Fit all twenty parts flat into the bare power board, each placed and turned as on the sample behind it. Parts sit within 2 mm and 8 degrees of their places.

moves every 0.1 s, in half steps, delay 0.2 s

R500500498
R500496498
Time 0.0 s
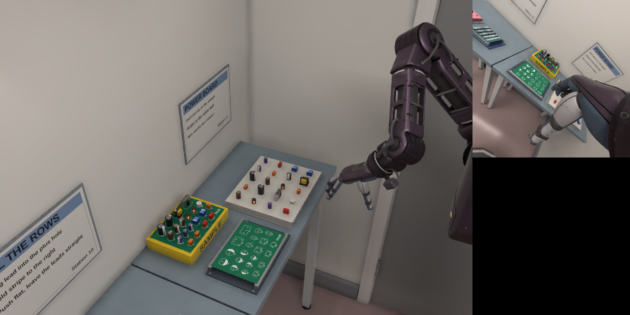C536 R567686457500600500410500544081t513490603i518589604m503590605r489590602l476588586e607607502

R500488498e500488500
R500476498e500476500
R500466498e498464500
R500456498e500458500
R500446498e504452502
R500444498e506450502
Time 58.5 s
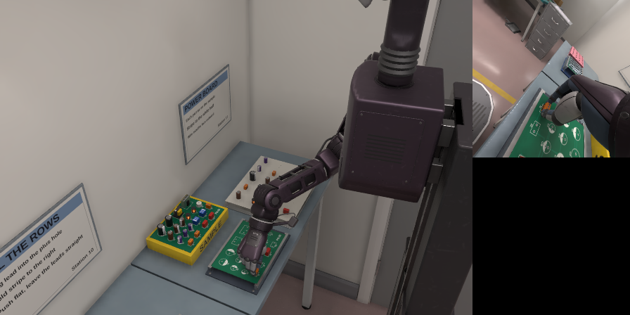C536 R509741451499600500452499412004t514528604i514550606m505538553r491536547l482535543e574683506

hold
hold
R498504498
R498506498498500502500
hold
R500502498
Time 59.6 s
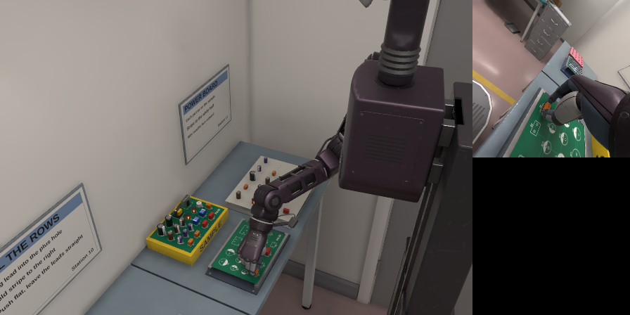C536 R509741451498600499452498412004t514527604i514550606m505538553r491536547l482535543e574683506

Rt500496500i500504500
Rt500495500i500507500m500500502r500500501l500500501
Rt499495500i499507500m500500505r501497503l500499503
Rt499498500i499504500r500498505
Ri499501500m500500505r500499503l501499504
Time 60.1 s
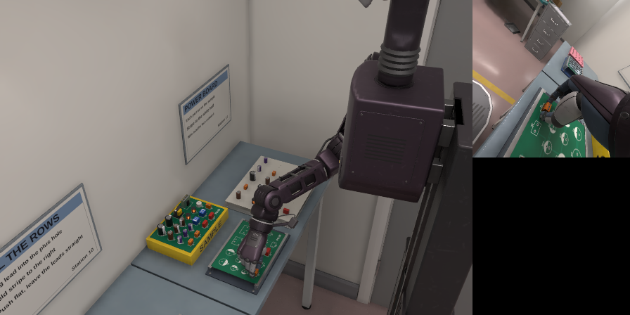C536 R509742451498600499452498412013t514522604i514557606m505538555r491535548l482534544e574684506

R500498498r500500502l500500503
R500494500i500499500r500500502
R500488500m500500502
R500482500r500500502l500500501
R499472508500508500500r500500502
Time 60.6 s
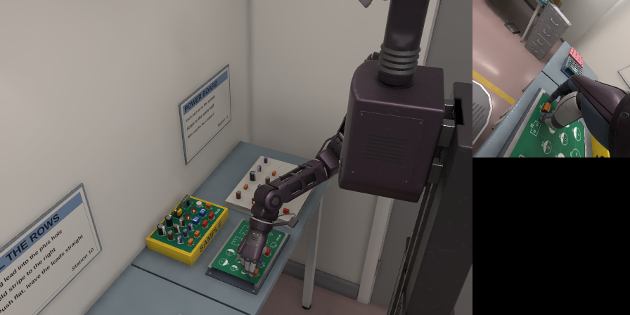C536 R509741451498600499452498412014t513521604i513558606m506538559r492534552l481534548e574683506

R498462522500518498500m500500501
R497462546500532498500r500500502
R495470570500544498500l501499501
R495484596502552500500m500499501
R494494612502554500500
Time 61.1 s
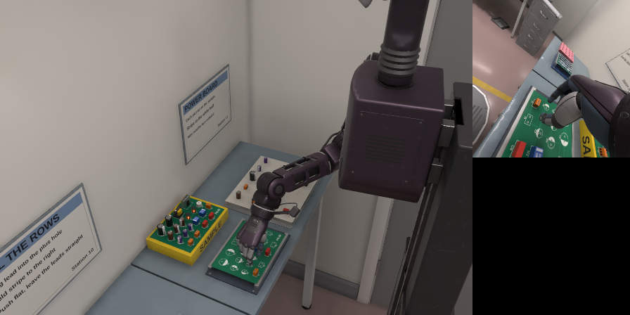C536 R508733458499600499439498421014t513521604i513557606m506537561r492534555l481534549e578682509

R494498622502554500500
R491500626500554498500
R491500626500554498500
R493500626502554500500e530490508
R493500624502554500500
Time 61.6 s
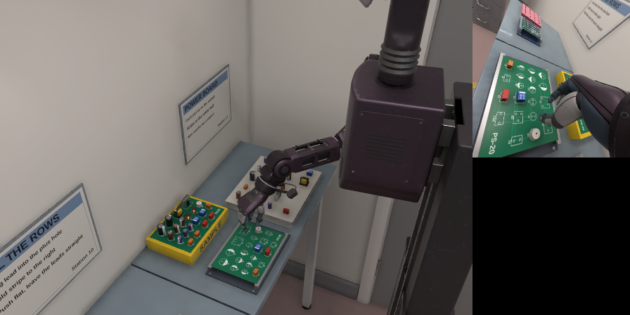C536 R507732487499600499410499457013t513521604i513557606m506537562r492534556l482533550e589678516

R493502624502554500500
R491500626500554498500
R491500626500554498500
R492502620502554500500
R495506608502554500500
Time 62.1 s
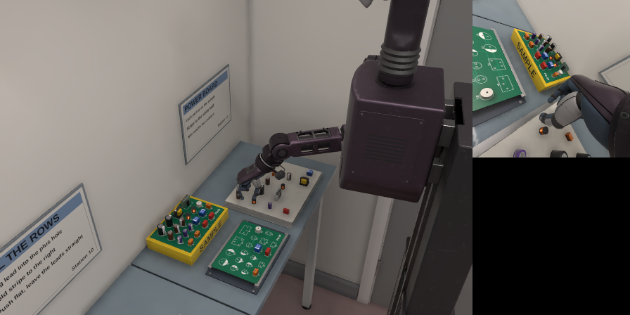C536 R505732522500600499400500507013t513521604i513557606m506536562r492534556l482533550e593675519

R494512588502550498500
R496520560502542498500
R496530534502528500500
R497538512500514500500
R500536500
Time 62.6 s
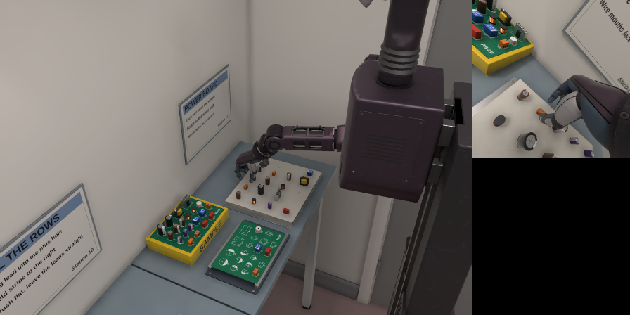C536 R504735542500600500410500543013t513521604i513557606m506536562r492534556l482533550e589678516

R500528496
R500518498
R498512498
hold
hold
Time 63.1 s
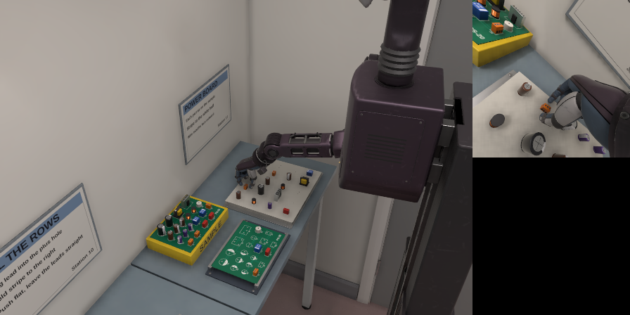C536 R504742543500600500411500546013t513521604i513557606m506536562r492534556l482533550e586680513

R500500498
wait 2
Rt499504500i500494500
hold
Rt500504500i500494499
Rt500504500i500493499
Rt500504500
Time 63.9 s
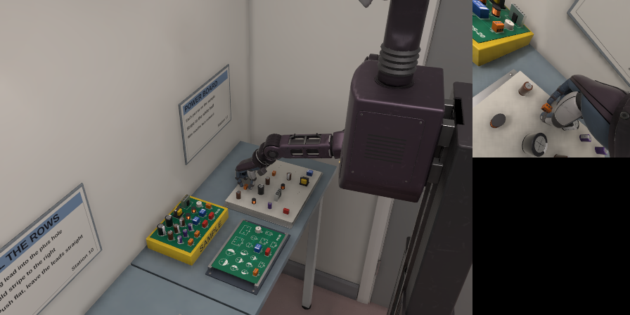C536 R504743543500600500411500546009t512524604i513553606m506536562r492534556l482533550e586680513

Rt500504500i500496500
Rt500504500i500496500
Rt501503499i501496499
Rt501512496i502487495m500500498r500500498l500500498
Rt502520492i504480490m500500497
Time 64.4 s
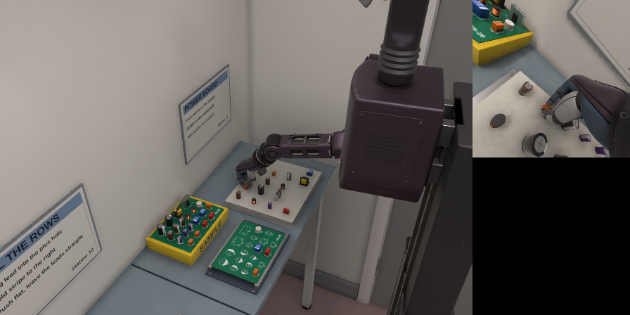C536 R504743543500600500411500546001t513528605i513548606m506536562r492534556l482533550e586680513

Rt502522491i504479489r500500497l501500498
Rt502522491i504478489m500500497l501500498
Rr500500498
Rm500500497r500500498l500500498
Rt504522491r500500498l500500498
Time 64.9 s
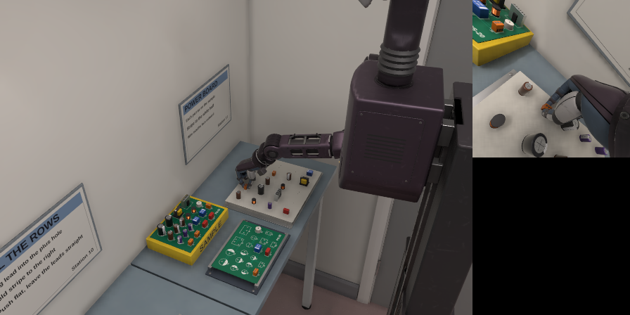C536 R504743543500600500411500546000t512530604i514546605m506537558r492533553l483533547e586680513

hold
R500494498m500500498r500500498l500500498
R500490498
R500482498
R500476498m500501498r500501498l500501499
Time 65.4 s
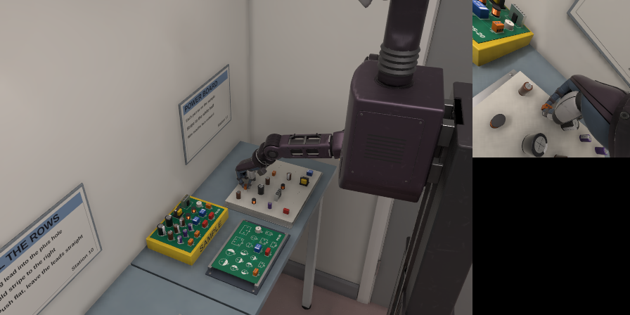C536 R504742543500600500411500546000t512530604i514546605m506537555r492533550l482533545e586680513

R500462498
R500452496500498500500
R503454488500486500500
R506466476500470500500
R511478457500454500500i504478488r500501499l500501499
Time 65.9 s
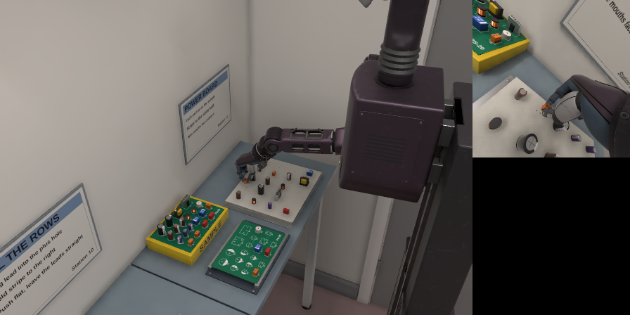C536 R504735543500600500411500545000t512530604i514546605m506538553r492534548l482534543e588679515

R516488439500444500500
R521494423500438500500
R524498413500436500500
R526498410498436500500t505522490i504478489r499501500
R526500410498436500500
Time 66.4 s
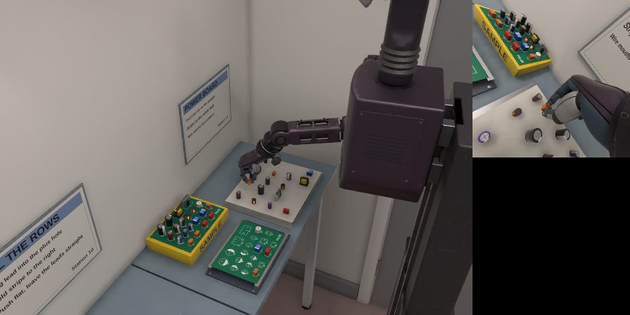C536 R508730529500600501400500503000t512530604i514546605m506538553r492535547l482535542e596670525

R526500410498436500500
R524500409500436500500
R524500407500436500500e487496509
R524500409498438500500e482502503
R522506415498438498500e474506498
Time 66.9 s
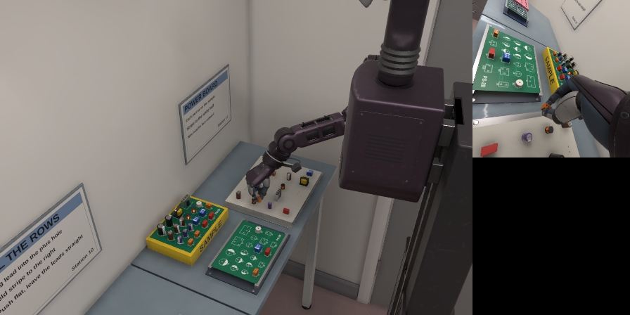C536 R514730509500600501411500455000t513530604i514546605m506538553r491536547l482535542e596665529

R519516427500438498500e468510496
R514532447500446500500
R508544465498458500500
R503538480498476500500
R501524492
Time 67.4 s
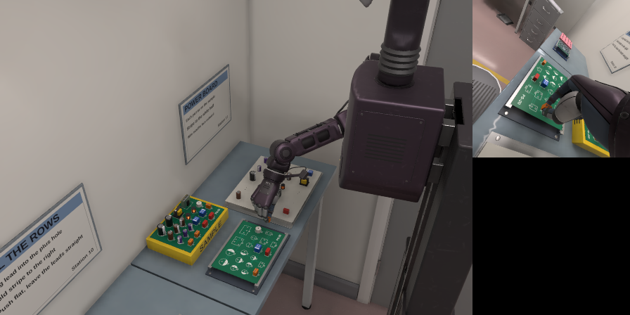C536 R519733490500600501445501416000t513530604i514546605m506538553r491536547l482535542e590668529

R500512498
R500508498
hold
hold
hold
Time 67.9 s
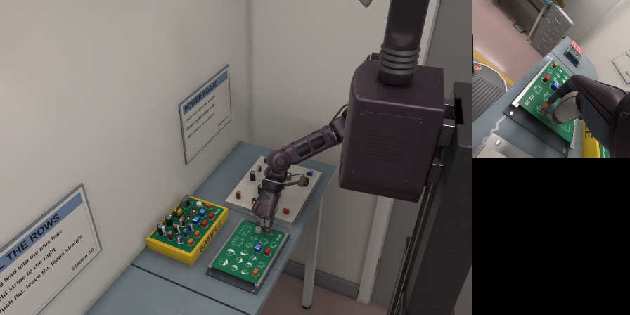C536 R520739488500600500454500411000t513530604i514546605m506538553r491536547l482535542e587670526

hold
Rt505521491i504477488
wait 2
R500500500498506500500
R500502502498510500500
R498506500498508500500
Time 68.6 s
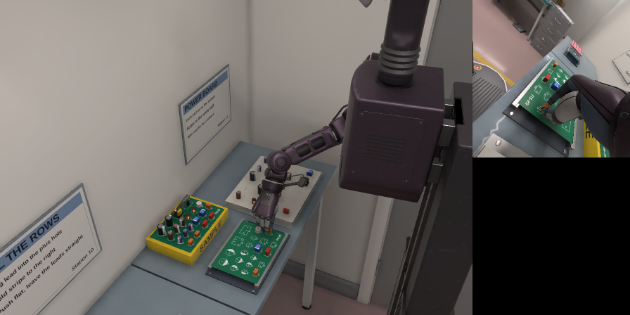C536 R520739488500600500454500411000t515530604i514546605m506538553r491536547l482535542e587670526

R496508498
R498506498
R502502502t501521491
R500502502
R496504500
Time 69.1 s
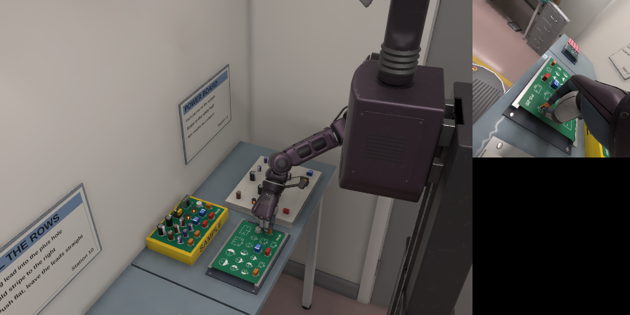C536 R520740488500600498450499413000t516530604i514546605m506538553r491536547l482535542e587671526

hold
R498504496
R500504496
R502504496
R502504498t500521491
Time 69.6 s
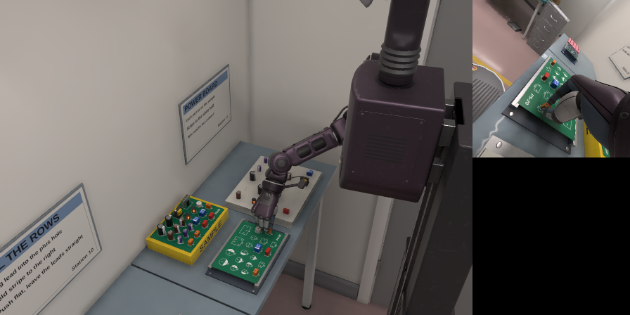C536 R519740489500600498450499413000t515530604i514546605m506538553r491536547l482535542e587671526

R502504500
R500506500
hold
hold
hold
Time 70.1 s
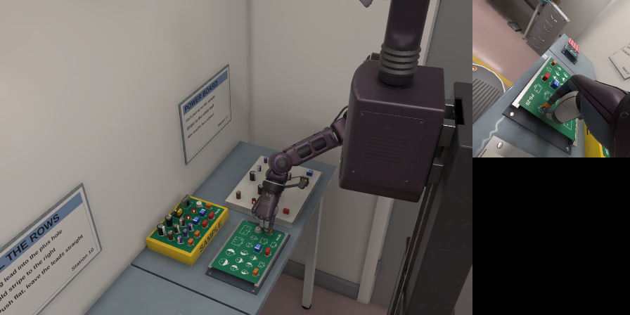C536 R520740488500600498450499413000t514530604i514546605m506538553r491536547l482535542e587671526

hold
R500502498500494500500
R500500498500486500500
R500498498500482500500
R500496498500484502500
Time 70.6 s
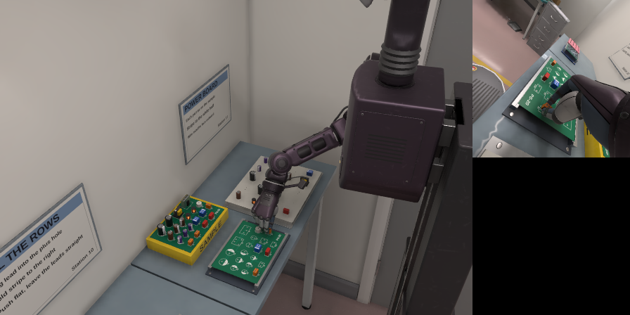C536 R520740488500600498452498412000t514530604i514546605m506538553r491536547l482535542e586671526

R500496498500490502500
R500496500
Rt500520491
hold
hold
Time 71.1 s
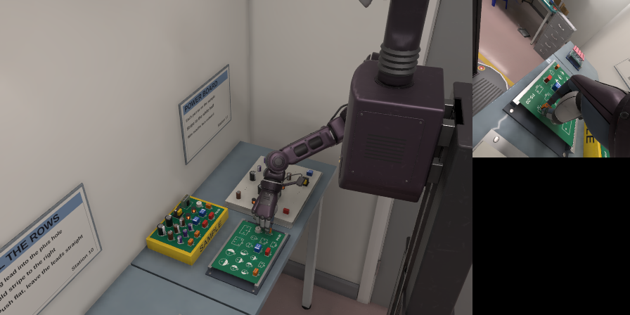C536 R520740488499600498461498408000t514530604i514546605m506538553r491536547l482535542e585670526

hold
hold
R500502498500498500500t505521492
R500504496
R502504500
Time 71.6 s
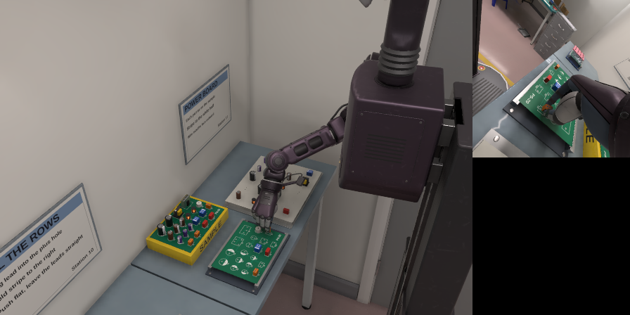C536 R520739488499600498460498408000t510530604i514546605m506538553r491536547l482535542e585670526

R502502502
R500500502
R496502500t506521491
R494502496
R496502494
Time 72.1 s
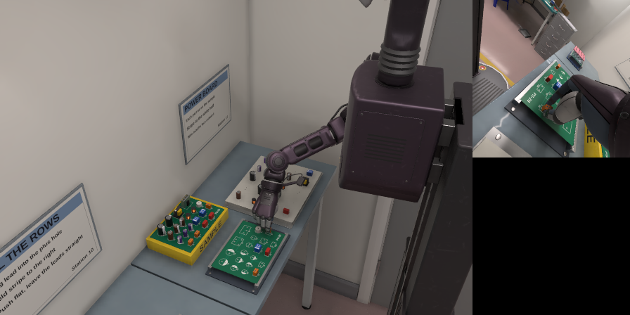C536 R520740489499600498461498408000t510530604i514546605m506538553r491536547l482535542e585670526

R500502494
R504502498
R504502500
R502502502t507521491
hold
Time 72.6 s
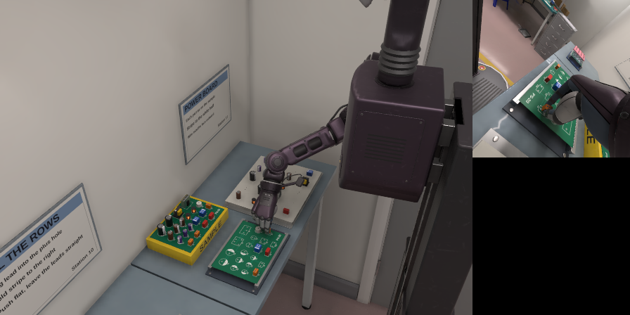C536 R520740488499600498461498408000t510530604i514546605m506538553r491536547l482535542e585671526

R498504498
hold
hold
hold
hold
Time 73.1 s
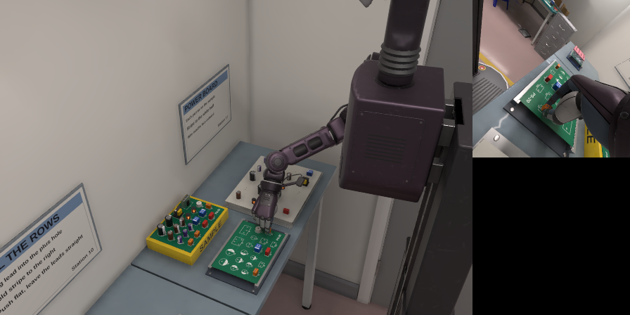C536 R520740489499600498461498408000t511530604i514545605m506538553r491536547l482535542e585671526

R500502498500512500500
R500500500498524498500
R500498500498530498500
R500496498498528498500
R500496498498518500500
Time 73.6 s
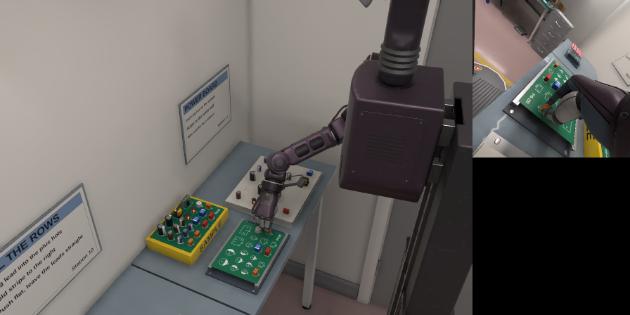C536 R520740489500600497452497412000t512530604i514545605m506538553r491536547l482535542e588671526

R502496496
R502498498500502500500
R500498498
hold
hold
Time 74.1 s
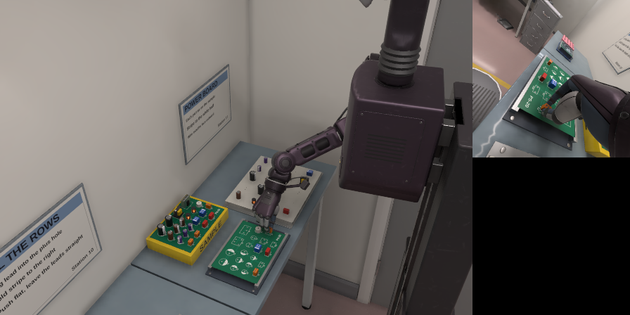C536 R520739488500600496443497418000t514529604i514545605m506538553r491536547l482535542e590670526

hold
R498500498502488502500
R498498498502478504500
R496502498502482502500
R498506496
